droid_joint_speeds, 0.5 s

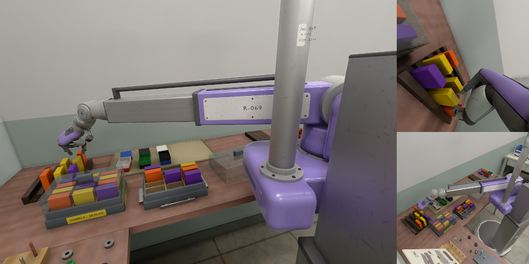R joints -74 87 292 0 -41 -45, 312 877 130, 48 15 -86, -32 95 -1, 14, tips 15 24 122, 15 71 123, 6 36 86, -9 32 78, -18 32 70. Torso joints 697. Base. Camera -406 340 441, 95 2 -33, 0 -100 -5

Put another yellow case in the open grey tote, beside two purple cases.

[0.01, -0.01, 0.013, 0.08, 0.01, -0.11, 0.85, 0.000, 0.000, 0.000, 0.000, 0.000, 0.000, 0.000, 0.000, 0.000, 0.000, 0.000, 0.000, 0.000, 0.000, 0.000, 0.000, 0.000, 0.000, 0.000]
